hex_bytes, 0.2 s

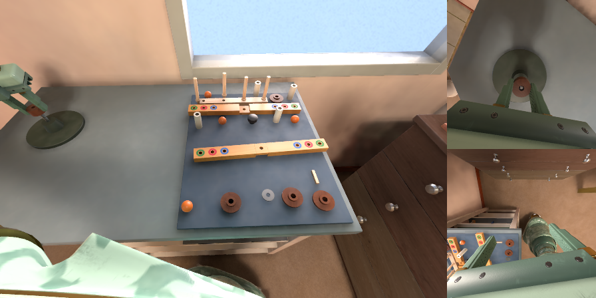R 430 173 88, 0 100 0, 26 0 -96, 110. L -545 340 394, -5 98 17, 94 -2 34, 33. Base. Head 18 54. Camera 431, 0 81 59, 100 0 0

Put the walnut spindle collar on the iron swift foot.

8008008008008008000007E67F689E800800800CB2800800800800800
